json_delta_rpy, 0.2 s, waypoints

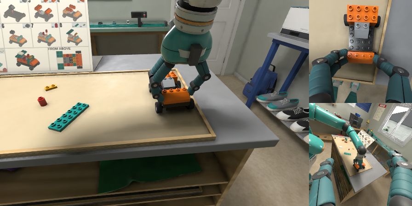R 289 -242 406, 45 86 -23, 84 -33 43, 126, tips 0 -75 146, 12 74 147, -12 74 147. L 495 -15 61, 24 9 -97, 28 -96 -2, 57, tips 0 37 145, 12 -37 146, -12 -37 146. Base. Head 5 35. Camera 194 8 240, 81 7 -58, 9 -100 0

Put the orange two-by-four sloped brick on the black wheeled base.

{"right": {"position": {"x": 0.5, "y": 0.0, "z": 1.2}, "rotation": {"roll": 0.0, "pitch": -0.1, "yaw": 0.0}}, "left": {"position": {"x": 1.1, "y": 1.0, "z": -1.3}, "rotation": {"roll": 0.0, "pitch": 0.4, "yaw": 0.0}, "grip": 0.35, "thumb": {"thumb_x": 0.0, "thumb_y": -3.5, "thumb_z": -0.5}, "index": {"index_x": 0.0, "index_y": 2.5, "index_z": 0.0}, "middle": {"middle_x": 0.0, "middle_y": 2.5, "middle_z": 0.0}}, "base": {"forward": 0.0, "left": 0.1, "turn_left": 0.0}}
